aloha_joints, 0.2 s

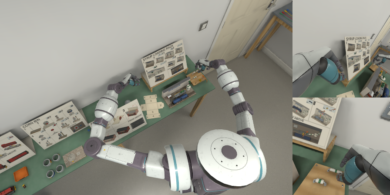R joints 63 28 -38 58 65 -56 -7, 910 -241 929, -3 26 -97, 95 32 6, 13, tips 21 35 153, 23 81 155, 9 54 93. L joints 70 72 -63 95 111 -38 22, 720 358 1120, 0 -71 -71, -100 0 0, 0, tips 22 -44 153, 24 -72 155, 9 -55 93. Torso joints 551. Base. Camera -37 319 2392, 43 -1 -90, -10 -99 -4
[1.218, 1.255, -1.104, 1.661, 1.932, -0.667, 0.376, 0.00, 0.022, -0.044, 0.153, 0.024, -0.072, 0.155, 0.009, -0.055, 0.093, 1.092, 0.497, -0.660, 1.013, 1.138, -0.983, -0.125, 0.11, 0.021, 0.035, 0.153, 0.023, 0.081, 0.155, 0.009, 0.054, 0.093, 0.551, 0.000, 0.000, 0.000]

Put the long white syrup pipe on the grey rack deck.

[1.219, 1.255, -1.105, 1.660, 1.931, -0.668, 0.377, 0.00, 0.022, -0.044, 0.153, 0.024, -0.072, 0.155, 0.009, -0.055, 0.093, 1.080, 0.486, -0.663, 1.018, 1.131, -0.972, -0.123, 0.11, 0.021, 0.034, 0.153, 0.023, 0.082, 0.155, 0.009, 0.054, 0.094, 0.551, 0.000, 0.000, 0.000]
